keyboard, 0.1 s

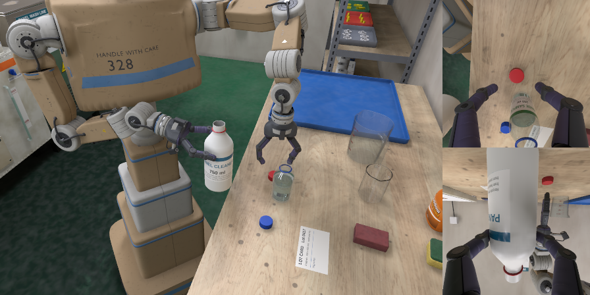R -8 525 688, 93 21 -31, 32 0 95, 69, tips 0 -48 146, 0 37 146. L 171 615 739, 0 100 0, 100 0 -2, 65, tips 0 41 146, 0 -41 147. Camera 690, 0 61 79, 100 -1 0

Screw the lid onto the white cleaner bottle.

R> x15 L> f7 x10
